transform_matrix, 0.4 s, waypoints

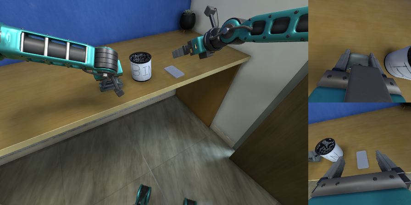R 669 40 127, 55 61 -57, 74 -67 0, 94. L 535 333 44, 57 45 -68, 62 -79 0, 58. Camera 118 21 371, 68 19 -71, 26 -96 0
right matrix: 0.382 0.740 0.554 0.669 0.420 -0.673 0.609 0.040 0.823 0.000 -0.568 0.127; gripper: 0.094
left matrix: 0.537 0.618 0.574 0.535 0.420 -0.786 0.453 0.333 0.732 -0.002 -0.682 0.044; gripper: 0.058

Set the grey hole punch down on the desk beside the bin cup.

right matrix: 0.382 0.740 0.553 0.669 0.421 -0.672 0.609 0.040 0.823 0.000 -0.568 0.127
left matrix: 0.537 0.618 0.575 0.535 0.420 -0.786 0.453 0.334 0.732 -0.001 -0.682 0.045; gripper: 0.078
